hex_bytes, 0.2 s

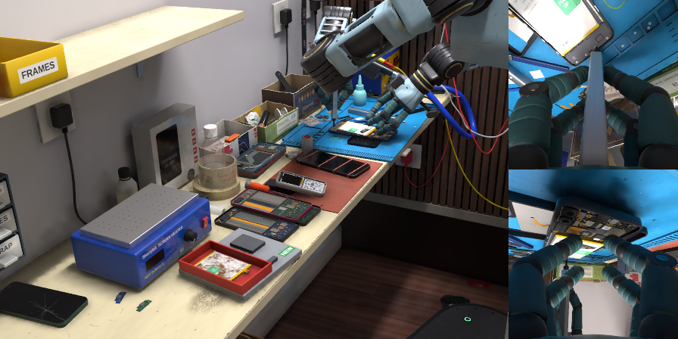R 273 601 1542, -71 70 6, -7 2 -100, 20, tips 19 -18 131, 19 18 131, -19 18 131, -19 -18 131. L 170 565 1621, -4 98 19, -95 2 -30, 7, tips 18 14 131, 19 -10 131, -19 -4 129, -19 6 130. Base. Camera 645, -2 42 91, 100 5 0

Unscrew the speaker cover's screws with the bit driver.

800800800800800800C5C8008008008008008008008008008008008008008397F177E7F2554FFF800800800800800800800800800800800800800800800
